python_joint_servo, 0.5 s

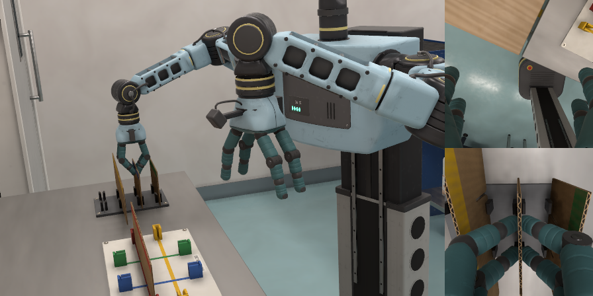R joints 72 116 -91 106 -87 72 14, 261 -574 94, 0 1 -100, -91 41 0, 0, tips 19 -6 130, 19 7 130, -19 8 131, -19 -5 131. L joints 88 47 -63 97 -88 115 -39, 474 221 295, 0 0 -100, 0 -100 0, 112, tips 19 66 131, 19 -66 131, -19 -66 131, -19 66 131. Torso joints 742. Base. Camera 1075 920 607, -58 -77 -27, -78 62 -7
right.servo_j([1.260, 2.029, -1.583, 1.858, -1.512, 1.248, 0.242])
right.gripper.move(0.000)
right.move_thumb(0.019, -0.006, 0.130)
right.move_index(0.019, 0.007, 0.130)
right.move_middle(-0.019, 0.008, 0.131)
right.move_ring(-0.019, -0.005, 0.131)
left.servo_j([1.535, 0.813, -1.105, 1.700, -1.536, 2.010, -0.681])
left.gripper.move(0.112)
left.move_thumb(0.019, 0.066, 0.131)
left.move_index(0.019, -0.066, 0.131)
left.move_middle(-0.019, -0.066, 0.131)
left.move_ring(-0.019, 0.066, 0.131)
torso.move(0.742)
base.move(0.000, 0.000, 0.000)

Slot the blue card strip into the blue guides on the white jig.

right.servo_j([1.290, 2.069, -1.470, 1.882, -1.481, 1.386, 0.237])
right.move_thumb(0.019, 0.013, 0.118)
right.move_index(0.019, -0.022, 0.110)
right.move_middle(-0.019, -0.023, 0.110)
right.move_ring(-0.019, 0.025, 0.109)
left.servo_j([1.536, 0.813, -1.104, 1.700, -1.536, 2.011, -0.681])
